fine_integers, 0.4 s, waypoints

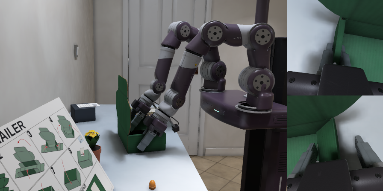R 505 -83 42, 62 7 -79, 11 -99 0, 81. L 483 140 27, 59 5 -81, 8 -100 -1, 13. Base. Camera 639 1087 413, -17 -97 -19, -99 17 1
50493,-8285,4176,-29294,-1565,-10160,8097,48294,14020,2671,-29556,-1190,-9613,1316,0,0,0

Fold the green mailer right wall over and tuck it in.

50638,-8348,4178,-29325,-1585,-10182,3308,48313,14014,2268,-29471,-1092,-9788,365,-9,9,1
